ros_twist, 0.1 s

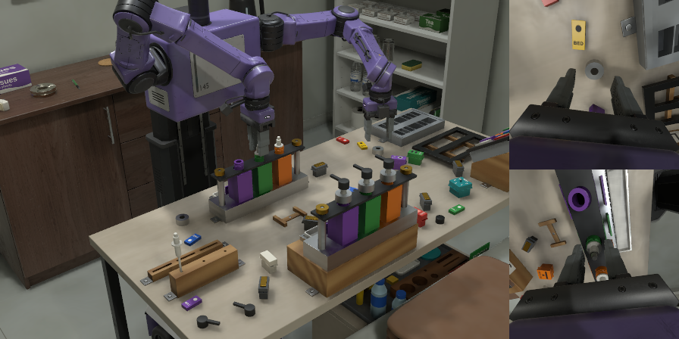R 388 -78 165, 0 0 -100, -99 12 0, 34. L 430 376 62, 0 0 -100, 55 84 0, 58. Base. Camera 1576 -1066 926, -68 56 -47, 65 76 -5

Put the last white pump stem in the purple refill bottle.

right_twist: {linear: {x: 0.001, y: 0.000, z: 0.080}, angular: {x: 0.00, y: 0.00, z: 0.00}}
right_gripper: {position: 0.034}
left_twist: {linear: {x: 0.000, y: 0.000, z: 0.000}, angular: {x: 0.00, y: 0.00, z: 0.00}}
left_gripper: {position: 0.058}
cmd_vel: {linear: {x: 0.000, y: 0.000}, angular: {z: 0.00}}
